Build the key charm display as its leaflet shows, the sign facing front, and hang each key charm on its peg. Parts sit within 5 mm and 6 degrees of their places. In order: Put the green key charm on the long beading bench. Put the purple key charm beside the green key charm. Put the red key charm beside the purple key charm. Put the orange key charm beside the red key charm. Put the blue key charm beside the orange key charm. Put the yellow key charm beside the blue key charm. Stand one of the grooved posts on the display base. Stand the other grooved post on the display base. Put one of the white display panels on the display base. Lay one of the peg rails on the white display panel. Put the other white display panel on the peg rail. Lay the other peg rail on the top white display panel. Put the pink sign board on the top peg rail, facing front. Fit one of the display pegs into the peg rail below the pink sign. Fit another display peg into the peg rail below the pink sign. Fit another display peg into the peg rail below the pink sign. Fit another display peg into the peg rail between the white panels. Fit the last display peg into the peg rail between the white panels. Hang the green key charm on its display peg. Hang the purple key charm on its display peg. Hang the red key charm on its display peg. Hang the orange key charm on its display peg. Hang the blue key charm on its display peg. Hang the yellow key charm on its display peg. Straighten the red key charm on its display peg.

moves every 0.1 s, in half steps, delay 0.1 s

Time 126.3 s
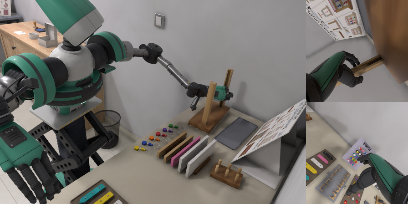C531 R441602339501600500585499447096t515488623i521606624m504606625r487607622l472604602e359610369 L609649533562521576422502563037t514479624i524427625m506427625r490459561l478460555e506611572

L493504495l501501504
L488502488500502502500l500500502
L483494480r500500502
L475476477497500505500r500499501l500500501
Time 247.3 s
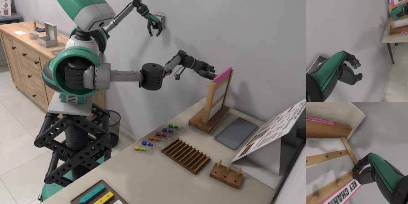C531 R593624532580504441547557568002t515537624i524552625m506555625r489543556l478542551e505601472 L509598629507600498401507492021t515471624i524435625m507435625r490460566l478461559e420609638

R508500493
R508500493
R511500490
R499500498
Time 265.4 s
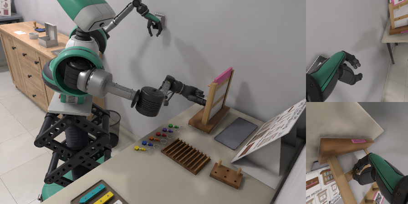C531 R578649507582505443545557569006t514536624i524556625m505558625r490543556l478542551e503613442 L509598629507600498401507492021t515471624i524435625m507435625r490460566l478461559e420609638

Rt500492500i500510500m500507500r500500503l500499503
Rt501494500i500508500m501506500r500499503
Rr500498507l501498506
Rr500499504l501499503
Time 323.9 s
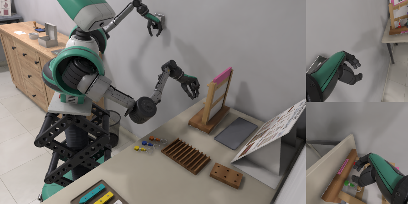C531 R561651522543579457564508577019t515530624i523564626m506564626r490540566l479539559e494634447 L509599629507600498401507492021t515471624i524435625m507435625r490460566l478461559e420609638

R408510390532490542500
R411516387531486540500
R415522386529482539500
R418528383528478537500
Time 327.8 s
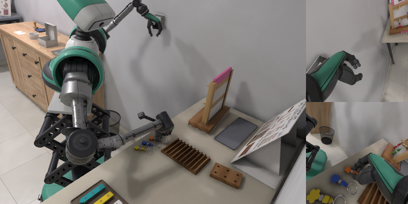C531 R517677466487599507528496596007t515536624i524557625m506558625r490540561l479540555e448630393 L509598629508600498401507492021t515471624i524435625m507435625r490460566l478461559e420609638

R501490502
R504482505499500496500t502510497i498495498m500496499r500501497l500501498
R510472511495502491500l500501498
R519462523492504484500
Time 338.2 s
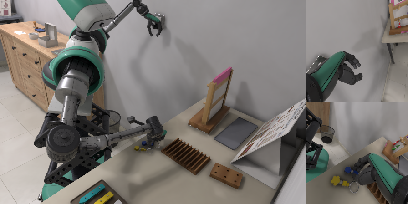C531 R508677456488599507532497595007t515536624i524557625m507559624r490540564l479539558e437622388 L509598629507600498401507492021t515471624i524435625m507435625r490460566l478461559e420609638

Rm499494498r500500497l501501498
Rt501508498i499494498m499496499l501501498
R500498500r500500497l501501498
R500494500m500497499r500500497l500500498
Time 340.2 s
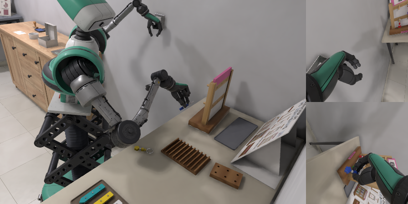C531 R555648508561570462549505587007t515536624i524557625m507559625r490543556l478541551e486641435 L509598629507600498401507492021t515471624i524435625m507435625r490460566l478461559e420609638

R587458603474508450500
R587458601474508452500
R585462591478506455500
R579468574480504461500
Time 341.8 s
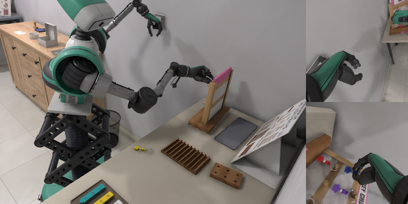C531 R589632536580518443558500581007t515535624i524557625m506559625r490543556l478541551e497629470 L509598629507600498401507492021t515471624i524435625m507435625r490460566l478461559e420609638

R513496489514500493500
R520494484514500493500
R523498481
R521502482503500497500e507492489
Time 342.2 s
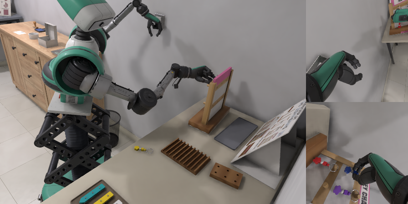C531 R592632534581519444558489581007t515535624i524557625m506559625r490543556l478541551e497629468 L509598629507600498401507492021t515471624i524435625m507435625r490460566l478461559e420609638

R517504488499500496500
R512508492
R506508494
R501506497499500498500
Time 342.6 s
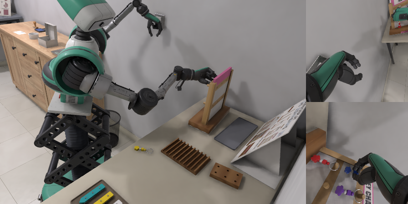C531 R595633531581518444558489581007t515535624i524557625m506559625r490543556l478541551e498628467 L509598629507600498401507492021t515471624i524435625m507435625r490460566l478461559e420609638

hold
hold
hold
hold
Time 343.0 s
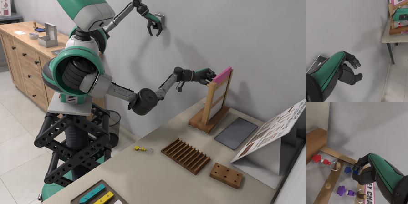C531 R595634531581517444558488581007t515535624i524557625m506559625r490543556l478541551e498629467 L509598629508600498401507492021t515471624i524435625m507435625r490460566l478461559e420609638

Rt501504499i499497499m500499499
Rt501500500i500499500m500499500
Rt500499500i500501500m500501500
Rt500499500i500502500m500502500
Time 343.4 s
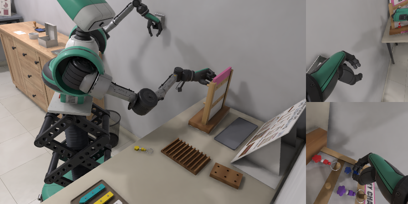C531 R595634531581517444558488581009t514534624i524558626m506559625r490543556l478541551e498629467 L509598629507600498401507492021t515471624i524435625m507435625r490460566l478461559e420609638

Rt500498500i500503500m500503500
Rt500497500i500503500m500503500
Ri500505500r500499501l500499501
Rt501498500r500499502l500499504
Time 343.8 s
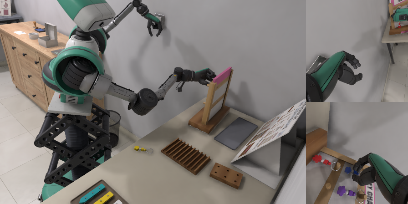C531 R595634531581517444558488581016t514531624i524561625m506563625r490543556l478541551e498629467 L509598629507600498401507492021t515471624i524435625m507435625r490460566l478461559e420609638

Rm500501501r500498506l500499503
Rt501499500r500499504l501499506
R498498501t500499500r500497504
R494498502r500498504l501499504
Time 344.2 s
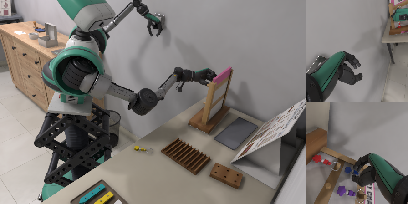C531 R595634531581517444558488581019t515530624i524564625m506564626r490541561l479540557e498629467 L509598629507600498401507492021t515471624i524435625m507435625r490460566l478461559e420609638

R488498508
R479496514
R471494519501500502500r500501501
R460494518501500504500r500501501
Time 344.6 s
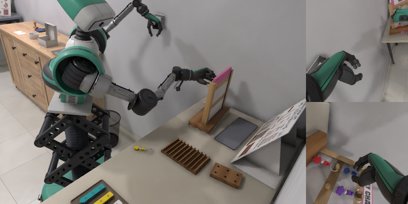C531 R592633533581517444558488581019t515530624i524564625m506564626r490539565l479539559e497629467 L509598629507600498401507492021t515471624i524435625m507435625r490460566l478461559e420609638

R448496510503496509500r500501501
R437502490506494517500r500500501
R428512464511492526500
R420518441515490537500e483530415
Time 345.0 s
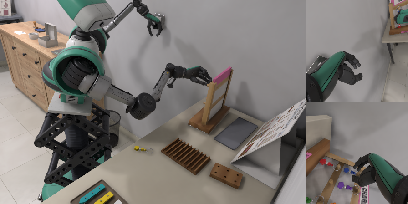C531 R579634532581528449556491583019t515530624i524564625m506564626r490540566l479539559e495634460 L509598629507600498401507492021t515471624i524435625m507435625r490460566l478461559e420609638

R411524423518488545500e477528398
R407526412519486548500
R406530408521486552500
R407530406521486554500
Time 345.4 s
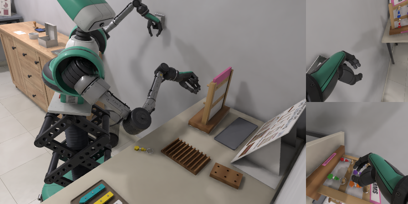C531 R561641516572559462549497587019t515530624i524564625m506564626r490540566l479539559e489640438 L509598629508600498401507492021t515471624i524435625m507435625r490460566l478461559e421609638

R407532406521486554500
R407532406522486551500
R407534406521486552500
R407534406521484554500
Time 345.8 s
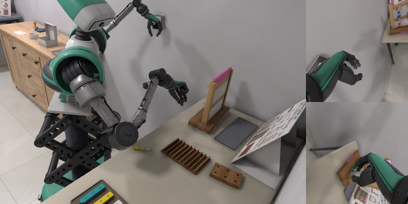C531 R542648498550584480539499592019t515530624i524564625m506564626r490540566l479539559e476639416 L509598629508600498401507492021t515471624i524435625m507435625r490460566l478461559e421609638

R409534405521484554500
R411534404521486552500
R421530414519488546500
R438522427515492535500
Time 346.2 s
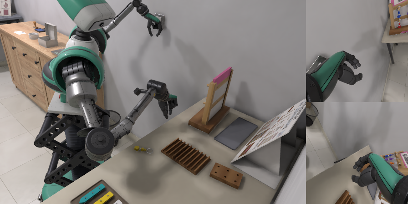C531 R523656480519598496529498596019t515530624i524564625m506564626r490540566l479539559e458628395 L509598629508600498401507492021t515471624i524435625m507435625r490460566l478461559e421609638

R450518437512494528500e442412444
R456516441508494523500e452404453
R462514446507494519500e456440473
R467512450505496515500e449512495
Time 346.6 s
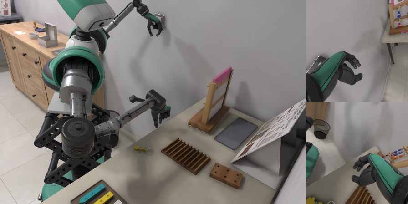C531 R513659469504600503525497597019t515530624i524564625m506564626r490540566l479539559e447612386 L509598629508600498401507492021t515471624i524435625m507435625r490460566l478461559e420609638

R467512450507496514500e442558510
R469512447505496513500e443558514
R465518442505496513500
R460528434505496515500
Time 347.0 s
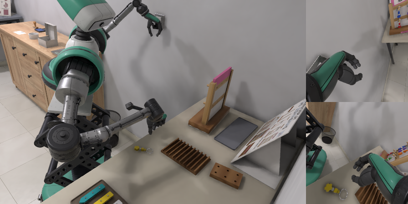C531 R506662458495600507523494597019t515530624i524564625m506564626r490540566l479539559e435623388 L509598629507600498401507492021t515471624i524435625m507435625r490460566l478461559e420609638

R461538433503496516500
R469538449502496512500
R482532468
R493524486
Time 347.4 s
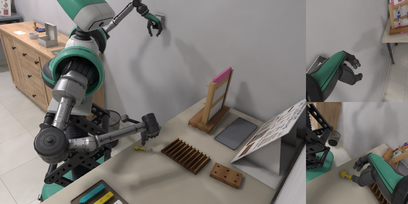C531 R500669448487599509521493598019t515530624i524564625m506564626r490540566l479539559e426628391 L509598629507600498401507492021t515471624i524435625m507435625r490460566l478461559e420609638

R499516496
R500508500501500502500
hold
hold
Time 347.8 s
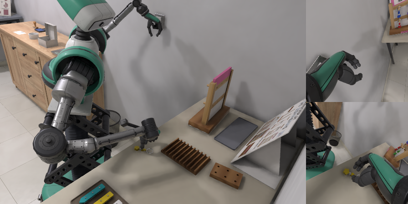C531 R500671447486599510521493598019t515530624i524564625m506564626r490540566l479539559e426628391 L509598629507600498401507492021t515471624i524435625m507435625r490460566l478461559e420609638

hold
R500504500497502499500
R500512500495502498500
R501524502
R501530502496500499500
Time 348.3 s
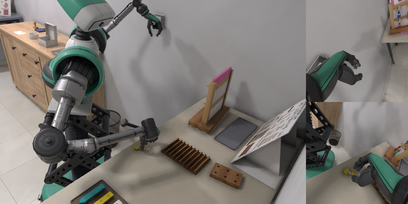C531 R500673447488599508522495598019t515530624i524564625m506564626r490540566l479539559e426628391 L509598629507600498401507492021t515471624i524435625m507435625r490460566l478461559e420609638

R500524500
R500514500
hold
hold
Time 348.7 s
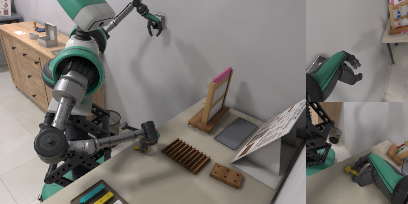C531 R500677447488599506521497598019t515530624i524564625m506563625r490540566l479539559e426628391 L509598629507600498401507492021t515471624i524435625m507435625r490460566l478461559e420609638

Rm500501500
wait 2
Rt500505500i500495500m500496500
hold
Rt500505500i500494500m500495500
Rt500504500i500495500m500495500
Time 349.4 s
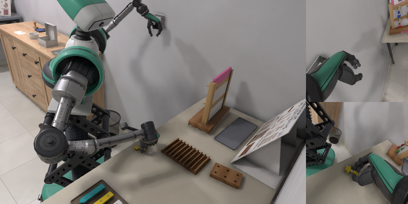C531 R500677447488599506522497598012t515534624i524560626m506561625r490540566l479539559e426628391 L509598629507600498401507492021t515471624i524435625m507435625r490460566l478461559e420609638

Rt500503499i499498499m500499499
Rt501508497i499496498m500497498r500501498l500500499
Rt501514495i498494497m500496497r500500497l500500497
Rm500495498l501500497
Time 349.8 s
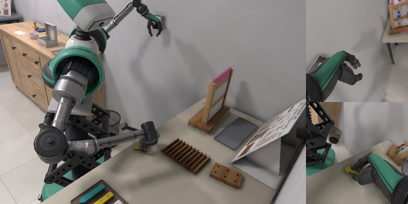C531 R500677447488599506522497598008t515536624i524558625m506559624r490540565l479539559e426628391 L509598629507600498401507492021t515471624i524435625m507435625r490460566l478461559e420609638

Ri499493498r500500497
Rt502512496r500500497l501501498
R500498500m499495498l500500498
R500496500r500500497l500500498
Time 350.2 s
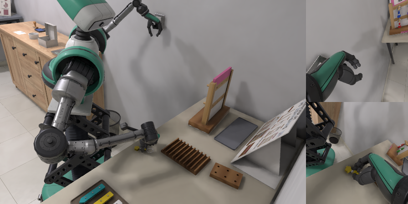C531 R500677447488599506522497598007t515536624i524558625m507559624r490540561l479540555e426628391 L509598629507600498401507492021t515471624i524435625m507435625r490460566l478461559e420609638

R501490502l500500498
R504484505499500498500
R512478515495502493500r500501498l500501498
R526476531493504486500
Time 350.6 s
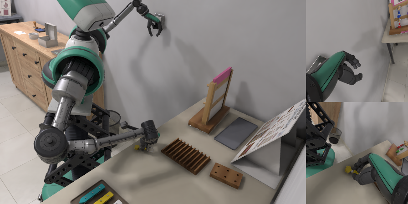C531 R500675448489599506522497598007t515536624i524558625m506558624r491540559l479540553e427628391 L509598629507600498401507492021t515471624i524435625m507435625r490460566l478461559e420609638

R541474551488508477500e536480487
R561476570485510469500r499501499l500501499
R569480580483510464500
R569484580483510464500e580494504
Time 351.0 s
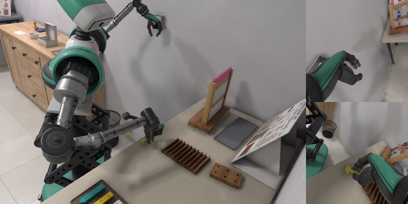C531 R510670459505600497527502596007t515536624i524558625m506558624r490541557l478541552e439622388 L509598629508600498401507492021t515471624i524435625m507435625r490460566l478461559e420609638

R566486578485510463500r500501499l500501499e567552534
R573486587483510459500e570598564
R581486597480512454500
R585484603479512452500
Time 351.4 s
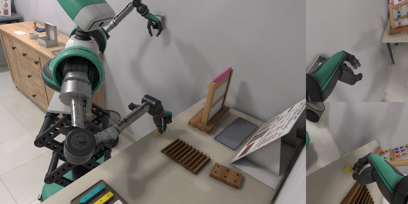C531 R525668475530594483534506594007t515536624i524558625m506558624r490542556l478542551e454637399 L509598629507600498401507492021t515471624i524435625m507435625r490460566l478461559e420609638

R589482606479512452500
R586484605479512452500
R586484605477512453500
R585486603477512453500
